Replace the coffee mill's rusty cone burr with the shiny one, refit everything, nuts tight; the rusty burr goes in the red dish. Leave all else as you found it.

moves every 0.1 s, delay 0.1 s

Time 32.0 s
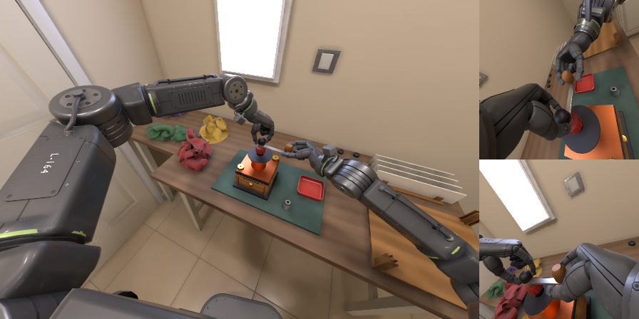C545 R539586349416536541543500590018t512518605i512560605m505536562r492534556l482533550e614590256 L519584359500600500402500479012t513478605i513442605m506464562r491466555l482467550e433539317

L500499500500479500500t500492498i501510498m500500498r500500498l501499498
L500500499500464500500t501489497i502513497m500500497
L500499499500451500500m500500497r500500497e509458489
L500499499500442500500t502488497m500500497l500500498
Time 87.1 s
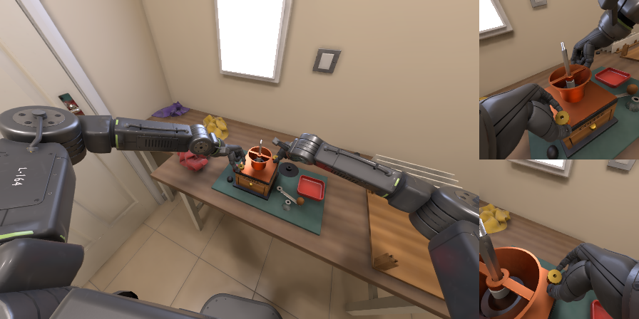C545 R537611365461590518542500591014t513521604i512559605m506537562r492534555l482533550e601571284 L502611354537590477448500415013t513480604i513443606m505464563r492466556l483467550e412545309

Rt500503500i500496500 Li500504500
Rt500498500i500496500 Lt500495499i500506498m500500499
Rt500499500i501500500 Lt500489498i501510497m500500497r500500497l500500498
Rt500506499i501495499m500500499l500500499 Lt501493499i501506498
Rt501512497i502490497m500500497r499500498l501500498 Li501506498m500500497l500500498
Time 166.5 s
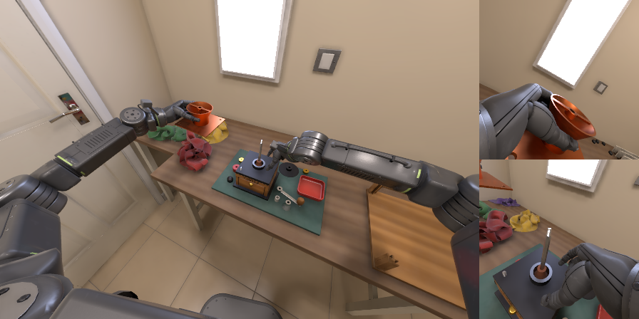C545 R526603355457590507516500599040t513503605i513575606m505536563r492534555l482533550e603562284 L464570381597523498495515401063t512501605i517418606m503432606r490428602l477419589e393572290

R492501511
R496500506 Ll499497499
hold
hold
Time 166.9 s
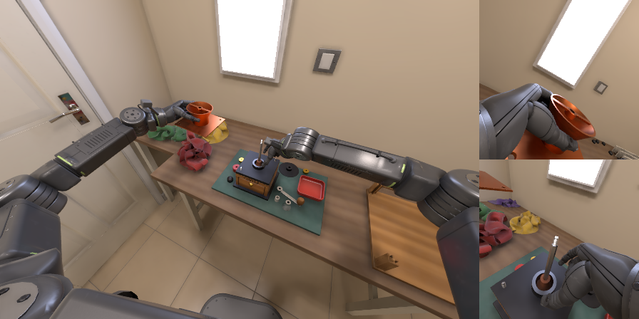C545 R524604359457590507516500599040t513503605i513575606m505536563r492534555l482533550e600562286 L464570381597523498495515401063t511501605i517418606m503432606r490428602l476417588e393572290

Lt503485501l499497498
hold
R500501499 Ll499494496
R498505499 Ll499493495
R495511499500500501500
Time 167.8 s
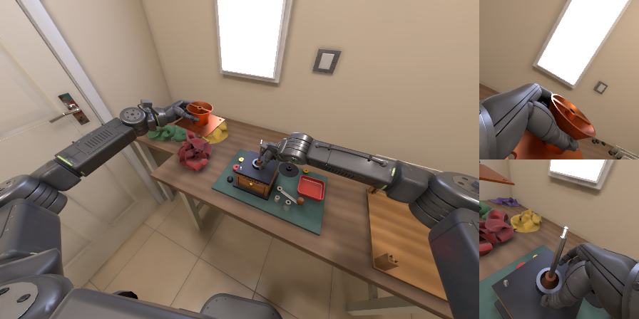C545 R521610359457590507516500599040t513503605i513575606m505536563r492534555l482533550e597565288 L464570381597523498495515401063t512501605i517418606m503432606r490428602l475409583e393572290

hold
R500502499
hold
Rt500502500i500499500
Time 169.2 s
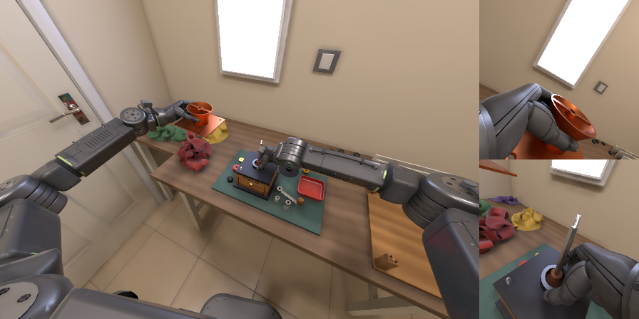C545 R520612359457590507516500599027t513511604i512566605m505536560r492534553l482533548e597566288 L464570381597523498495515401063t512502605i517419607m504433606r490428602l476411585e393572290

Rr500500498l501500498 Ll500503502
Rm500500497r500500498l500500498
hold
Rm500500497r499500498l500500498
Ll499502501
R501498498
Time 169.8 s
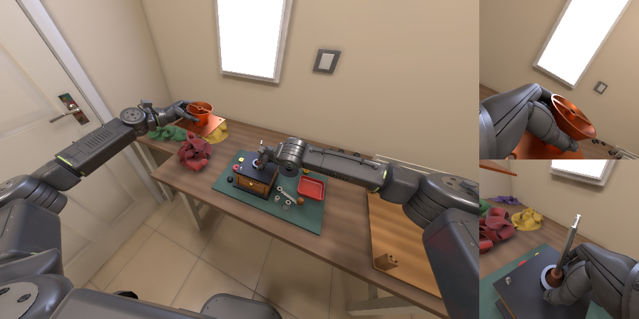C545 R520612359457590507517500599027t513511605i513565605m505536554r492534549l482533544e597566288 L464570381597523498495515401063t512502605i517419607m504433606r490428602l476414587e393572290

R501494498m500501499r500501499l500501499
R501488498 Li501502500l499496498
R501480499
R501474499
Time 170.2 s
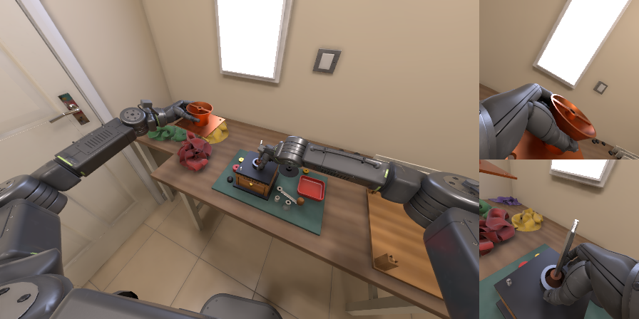C545 R520609359457590507517500599028t513511605i513565605m505537553r492535548l482534543e597565288 L464570381597523498495515401063t512502605i517419607m504433606r490428602l476413586e392572290

R501464499r500501499l500501499 Ll500501500
R501456498
R501446498e501471502
R501439498e500467503 Ll499497498
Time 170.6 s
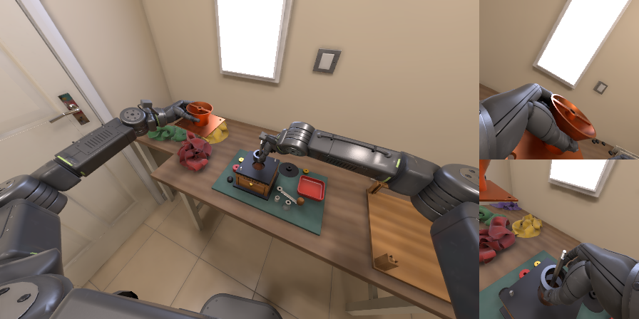C545 R520596359457590507517500599028t513511605i513565605m505537553r492535547l482535543e598559288 L464570381597523498495515401063t511502605i517419607m504433606r490428602l476414586e392572290

R503436498e499465501
R508440497
R527459494 Li500501500l500500501
R547481491
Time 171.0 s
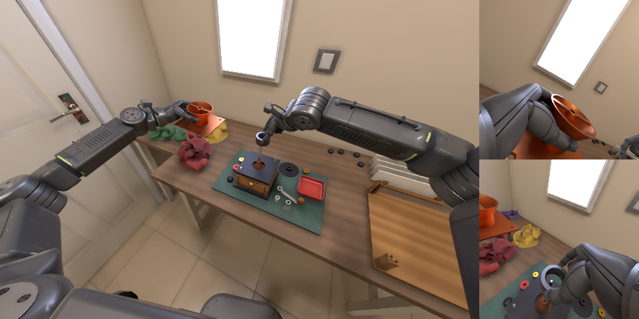C545 R523576359457590507517500599028t513511605i513565605m505537553r492535547l482535543e600548287 L464570381597523498495515401063t511502605i517419607m504433606r490428602l476411585e393572290

R561499489
R563510489e536508466 Lm500507499l500503501
R553522491
R541534492
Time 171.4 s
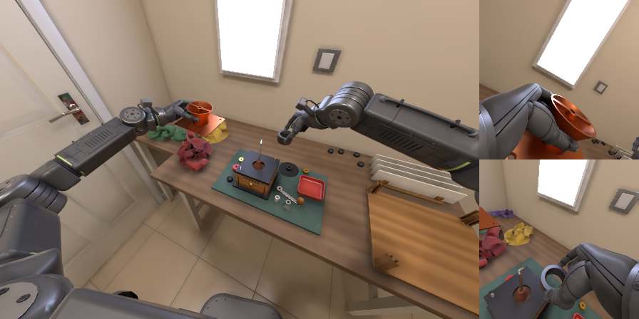C545 R543578356456590508517500599028t513511605i513565605m505537553r492535547l482535543e611550276 L464570381597523498495515401063t512502605i517419607m504433606r490428602l476414586e392572290

R527549494 Lt503485501m500508498l499497499
R517559496
R510565497
R507566497e499527497 Lt502485501i501501500l500503502
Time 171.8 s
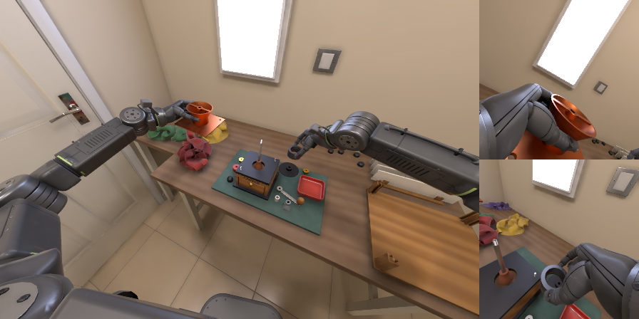C545 R550597355457590507516500599028t513511605i513565605m505537553r492535547l482535543e616559271 L464570381597523498495515401063t512502605i516419607m503433606r490428602l476411585e392572290

R505564497e497527498 Lm500507499l500505503
R503560497e495525500
R501554498e493524502
R500548498e492522503
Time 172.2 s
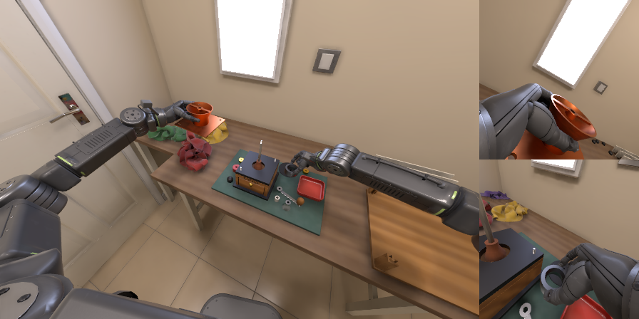C545 R552619355457590507516500599028t513511605i513565605m505537553r492535547l482535543e615568270 L464570381597523499495515401063t512502605i516419607m503433606r490428602l476415588e392572290

R500540499e493519502 Lt501484501l500502501
R501532499e493516503
R500523498
R501515498
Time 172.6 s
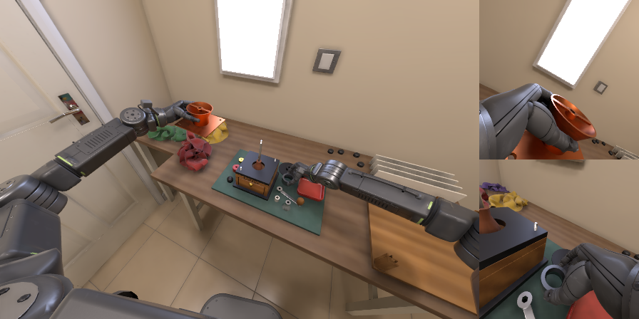C545 R552631355457590507516500599028t513511605i513565605m505537553r492535547l482535543e613574270 L464570381597523498495515401063t512502605i517419607m503433606r490428602l476417588e392572290

R500507498
hold
hold
R501499499
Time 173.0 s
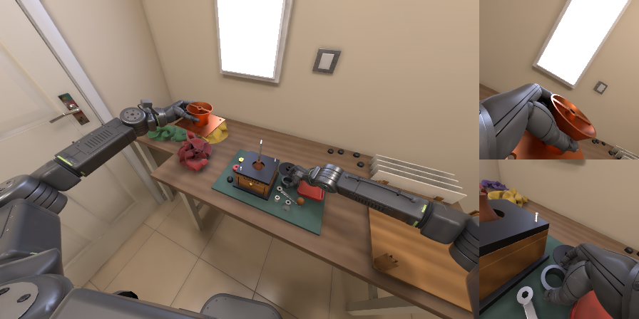C545 R552634355457590507516500599028t513511605i513565605m505537553r492535547l482535543e612575270 L464570381597523498495515401063t512502605i517419607m503433606r490428602l476417588e392572290

hold
Ll499499500
Rt501508499i500492499
Rt500499500i500499500
Ri500501500
Rt500499500i501502500
R503494498t500499500i500502500
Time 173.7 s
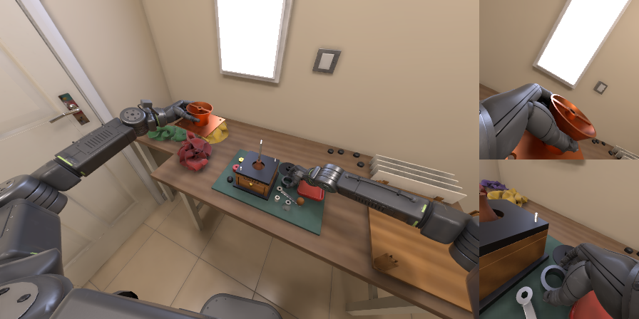C545 R552633355457590507516500599031t513509605i513567605m505537553r492535547l482535543e612575270 L464570381597523498495515401063t512501605i517419606m503433606r490428602l476417588e392572290

R507484497t500498500i500503500
R510471497t500501500i500495500m500499509r500498508l501498508
R510460497500498500500t500501500i500495500
R506450498500496500500t500501500l500499506
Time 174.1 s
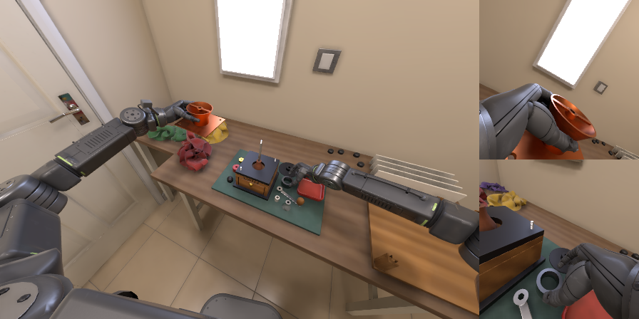C545 R554626354457590507516500599029t513508605i513565605m506536560r492533553l482533548e615571269 L464570381597523498495515401063t512501605i517419606m503433606r490428602l476417588e392572290

R500442499500495500500i500495500e506470501
R488442501500494500500t500506499i500495499
R473449503500493500500t500502500i500498500
R460463506500493500500t500505500i500499500 L500499499
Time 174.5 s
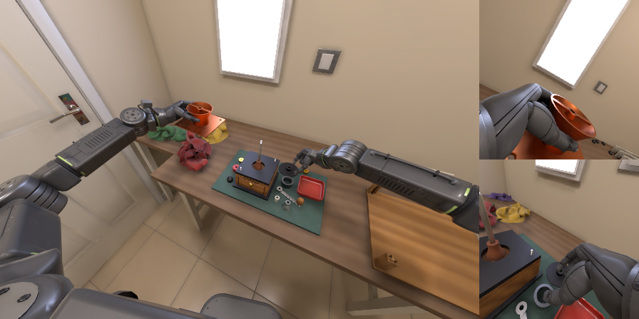C545 R551607355456590504510500600024t513512604i513560605m505536562r492533555l482533550e616562270 L464570382597523498495515401063t512501605i517419606m503433606r490428602l476417588e392572290

R453478508500493500500t500505500
R453490508500494500500t500505500
R457496507500495500500t500505500e475498527
R463499505500496500500t500505499i500494499 Li502502500l499498499
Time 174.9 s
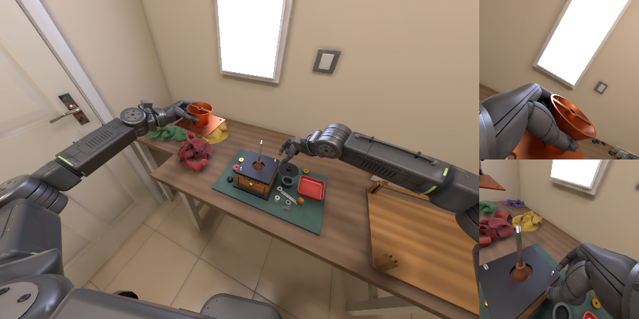C545 R536601357457590501502500600019t513517604i513560605m505536562r492533555l482533550e608561279 L464570382597523498495515401063t512501605i517419606m503433606r490428602l476417588e393572290

R470499504t500501500i499500500
R476499503501498500500t500503500i500497500
R481499502501498500500t500499501i500503501
R486500501
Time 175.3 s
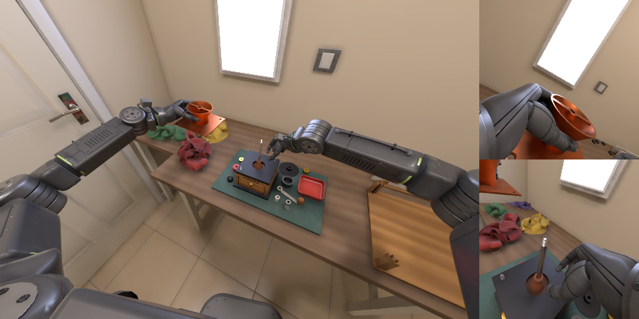C545 R526601359457590500499500600015t513520604i513558605m505536562r492533555l482533550e602560285 L464570382597523498495515401063t511501605i517419606m503433606r490428602l476416588e393572290

Ri500502500
Lt502484501l499498499
R500499499
hold
Li500502500m501507498l499498499
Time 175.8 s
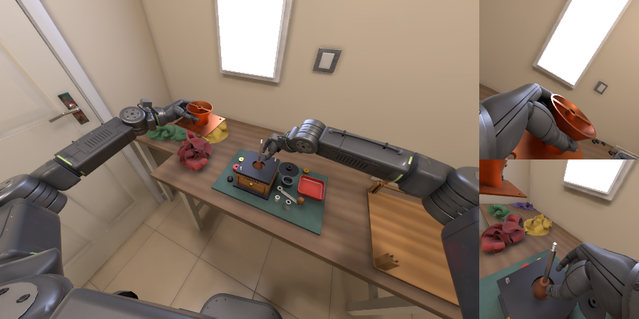C545 R524601360457590500498500600017t513518605i513560605m505536562r492533555l482533550e601560286 L464570382597523498495515401063t511501605i517419606m503433606r490428602l476414587e392572290

hold
R500502498500502500500
R498505498500504501500 Lt503484501l499498499
R496510497500507501500
R494513497500509500500
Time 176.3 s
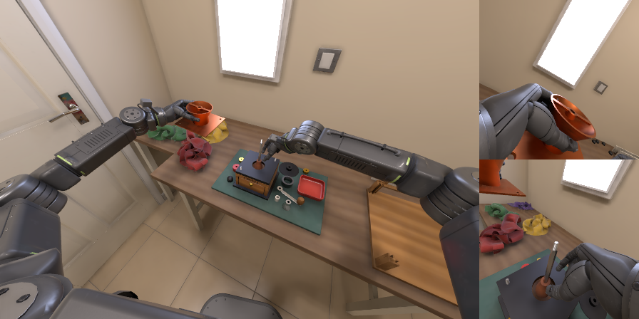C545 R523602360456590501503500600017t513518605i513560605m505536562r492533555l482533550e600561286 L464570382597523498495515401063t511501605i517419606m503433606r490428602l475412586e393572290

R493514497500508500500
R493513498500505500500
R495511499500503500500
R496509499
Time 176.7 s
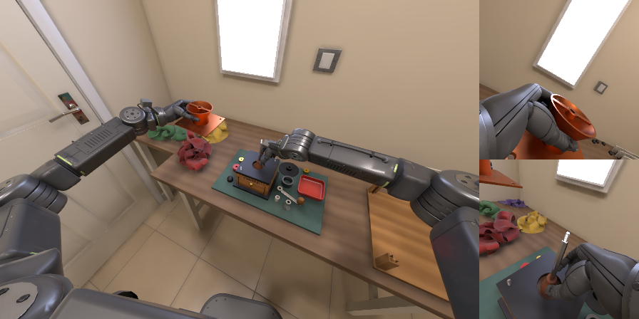C545 R521607359457590504510500600017t513518605i513560605m505536562r492533555l482533550e598564287 L464570382597523498495515401063t511501605i517419606m503433606r490428602l475412586e393572290

hold
hold
hold
Rt500504500i500498500
Rt500507500i500492500
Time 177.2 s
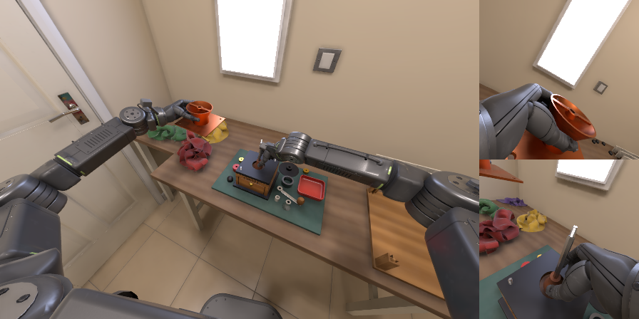C545 R520609359457590504510500599016t513519605i513560605m505536562r492533555l482533550e597565288 L464570382597523498495515401063t511501605i517419606m503433606r490428602l475412586e393572290

Ri501490500
Rt500506500i500495500
Rt500506500i500495500
Rt500506498i500495498
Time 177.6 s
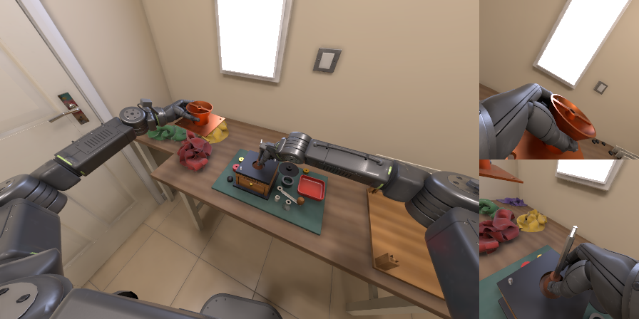C545 R520609359457590504510500599007t513525605i513553606m505536562r492533555l482533550e597565288 L464570382597523498495515401063t511501605i517419606m503433606r490428602l475412586e393572290

Rt501510496i502489496m500500498r500501498l500500498 Li500501500l501500500
Rt501515494i502485494m500500497r500500497l501500498
Ri502486495
Rm500500497r500500498l501500498
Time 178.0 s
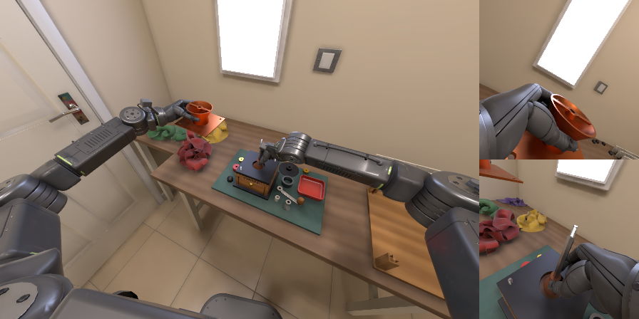C545 R520609359457590504510500599005t513526604i513551605m506537560r492534553l482533548e597565288 L464570382597523498495515401063t511501605i517419606m503433606r490428602l476412585e393572290

Rr500500498
Rm500500497r500500498l500500498
hold
Rm500500497r500500498l500500498
hold
Lt503485501l499501501
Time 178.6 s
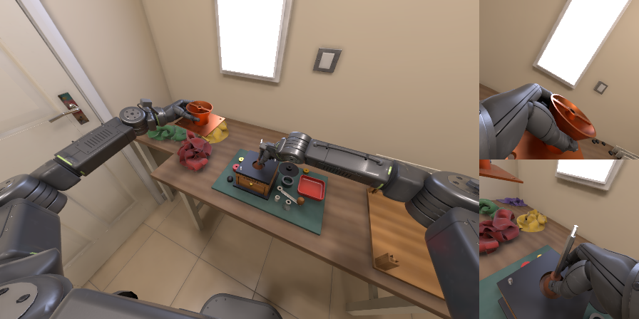C545 R520609359457590504510500599005t513526604i513551605m506537555r492533549l482533545e597565288 L464570382597523498495515401063t512501605i516419606m503433606r490428602l476412585e393572290

Rm500501498r500501498l500501498
R501495498
R501489498
R501481499e501488501
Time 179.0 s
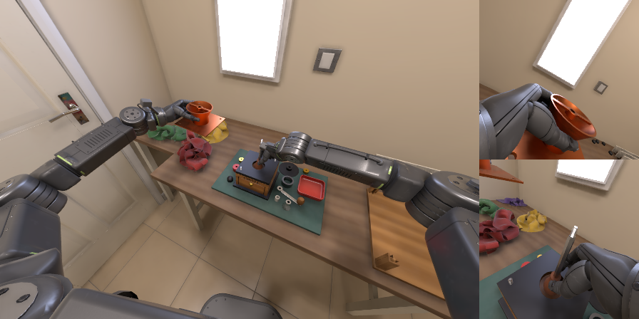C545 R520608359457590504510500599005t513526604i513551605m506538553r492534548l482534543e598565288 L464570381597523498495515401063t512501605i516419606m503433606r490428602l476413586e393572290

R501474499i502486495r499501499l500501500e500484502
R501466498e499480503
R501458498e499478503
R500448498e500475502
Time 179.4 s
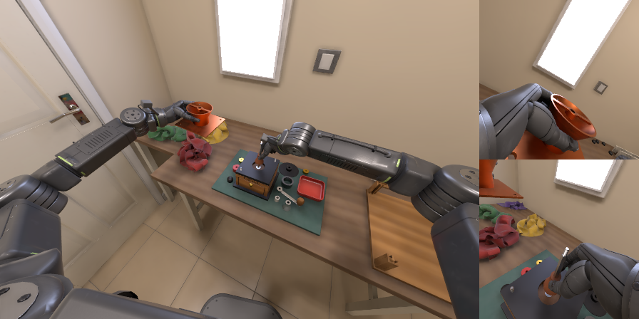C545 R520598359457590504511500599005t513526604i513551605m506538553r491535547l482535543e598559288 L464571382597523498495515401063t512501605i516419606m503433606r490428602l476413586e393572290

R501440498e499471502 Le502501503
R503437498e500469500
R508440497
R526460493
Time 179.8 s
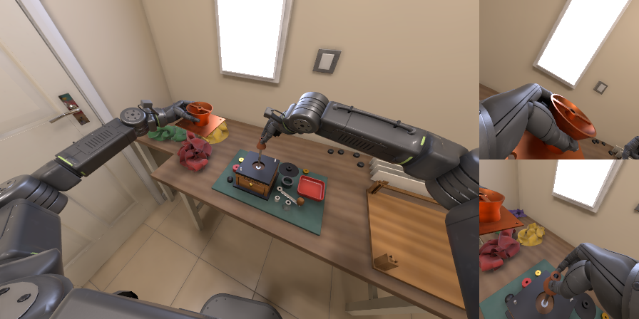C545 R521578359457590505511500599005t513526604i513551605m506538553r491535547l482535543e598549288 L464571381597523498495515401063t512501605i516419606m503433606r490428602l476413586e393572290

R545482489
R559499486
R564508485 Lt501484501i501501500l500501500
R562516485e535511462
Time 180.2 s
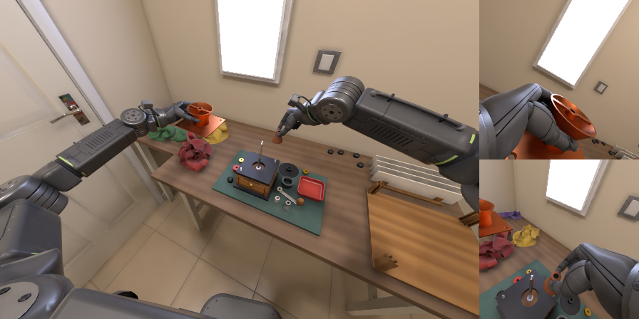C545 R538575356457590505511500599005t513526604i513551605m506538553r491535547l482535543e609550279 L464571382597523498495515401063t512501605i516419606m503433606r490428602l476413586e393572290

R557524485e530512464 Ll500499499
R552534487e525515466 Li501501500l499496498
R548542488e521518468
R545547489e517518471
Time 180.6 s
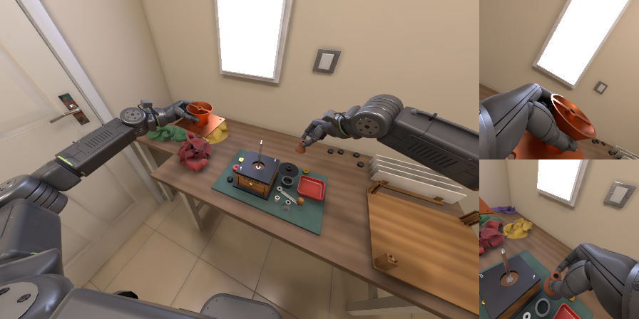C545 R556585352456590505510500599005t513526604i513551605m506538553r491535547l482535543e619554266 L464570382597523498495515401063t511501605i517418606m503433606r490428602l476410584e392572290

R543548489 Lt503485501i501500500l500503502
R538545490
R533541491
R524537494 Lt502484501i501502500m500508498r500501500
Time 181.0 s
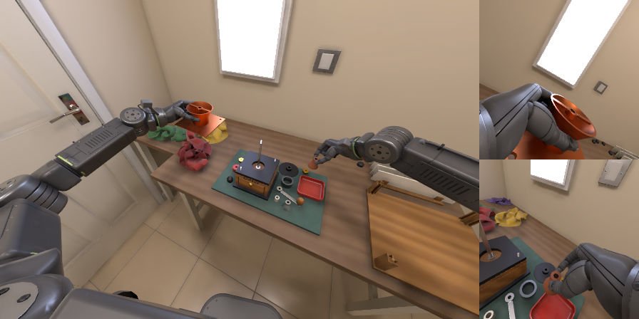C545 R570601349456590504510500599005t513526604i513551605m506538553r491535547l482535543e624560257 L464570382597523498495515401063t512501605i517418606m503433606r490428602l476413586e392572290

R515533495
R507528497
R503523498 Ll499501501
R501519499
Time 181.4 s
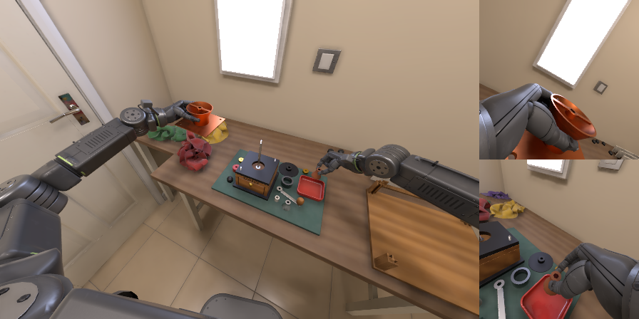C545 R574611348457590504510500599005t513526604i513551605m506538553r491535547l482535543e624563255 L464570382597523498495515401063t512501605i517418606m503433606r490429602l476413586e392572290

R500516499
R500511499
hold
hold
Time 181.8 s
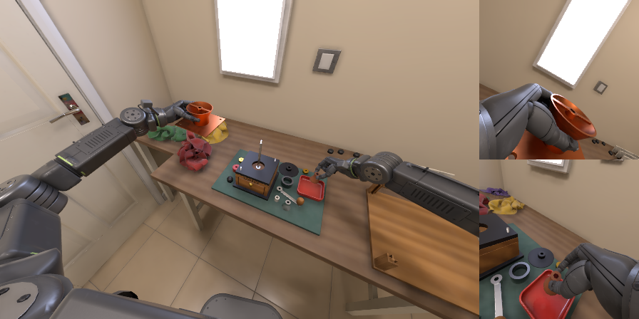C545 R574616348457590504510500599005t513526604i513551605m506538553r491535547l482535543e624565255 L464570382597523498495515401063t512501605i517418606m503433606r490429602l476414587e392572290

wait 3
Lt500484501l500501500
R499498499
Ll500498499
Lt502484501l499495497
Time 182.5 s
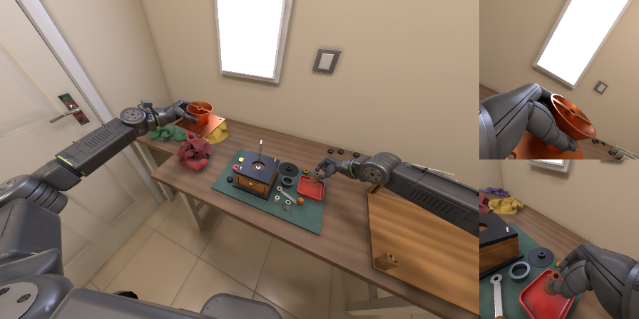C545 R574616348457590504510500599005t513526604i513551605m506538553r491535547l482535543e624565256 L464570382597523498495515401063t511501605i517418606m503433606r490429602l476415587e392572290

hold
Lt503484501l500502501
Ll499503502
hold
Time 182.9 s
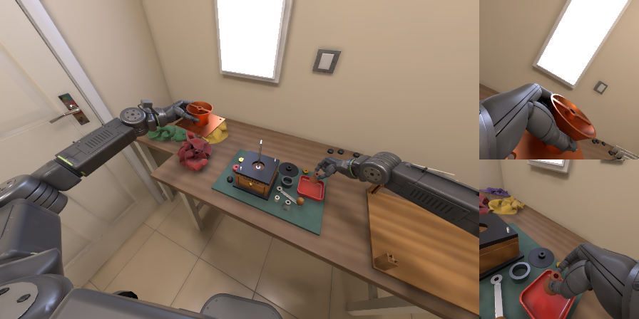C545 R574616348457590504510500599005t513526604i513551605m506538553r491535547l482535543e624565256 L464570382597523498495515401063t511501605i517418606m503433606r490429602l477414587e392572290

R501506498 Ll499501501
R502517498
R503527497
R502532498e496509505
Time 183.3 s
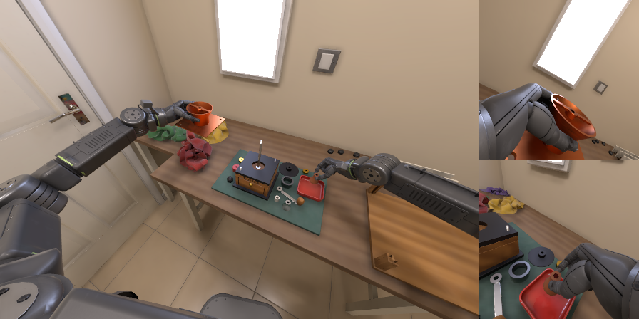C545 R574619348457590504510500599005t513526604i513551605m506538553r491535547l482535543e623567256 L464570382597523498495515401063t511501605i517419606m503433606r490429602l476416588e392572290

R502529498
R501524498
R500516498t500507499i501492498 Lt503483501i500502500m501508499l499499499
Rt499500500i500499500
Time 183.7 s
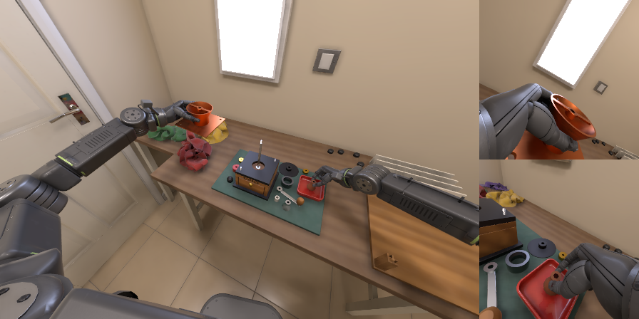C545 R575629348457590504510500599005t513526604i513551605m506538553r491535547l482535543e622570257 L464570382597523498495515401063t511501605i517419607m503433606r490429602l476416588e392572290

R500502499t500499500i500501500 Ll499496498
Rt500499500i500502500 Ll499494496
R503494498t501499500i500502500
R507484498t501498500i500503500 Li501501500l500502501
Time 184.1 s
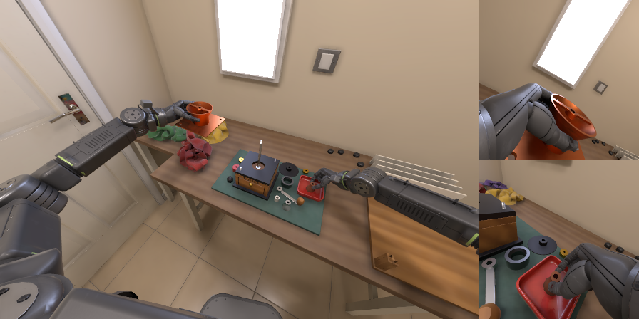C545 R575630348457590504510500599009t512524605i513553605m506538553r491535547l482535543e622570257 L464570382597523498495515401062t512501605i517419607m504433606r490429602l476411585e392572290

R504478494500498500500t500496500i500504500
R493479487500495500500t500496500i500505500m500499504r500498502l500499503 Lt501483501l499502501
R477485478500491500500t500497500m500500505r500499505 Ll499501501
R463492471500488500500t500498500m500500505l501498505
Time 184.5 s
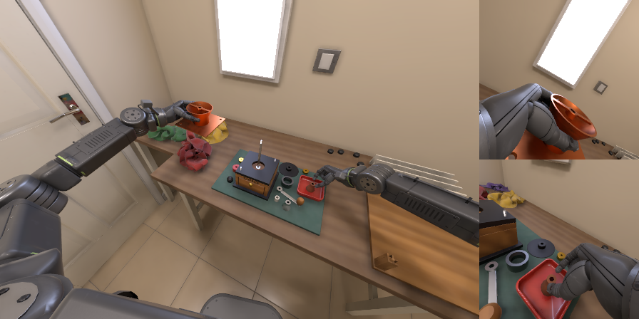C545 R574624345457590503507500600015t513520605i513558605m506537555r491534548l482534545e624567254 L464570382597523498495515401062t512501605i517419607m504433606r490429602l476416588e392572290

R456497469500487500500i500501500m500500505r500500503
R456500470500487500500r500501503l501499503
R460500473500488501500m499499503r500501503
R466500477500490501500r500500502
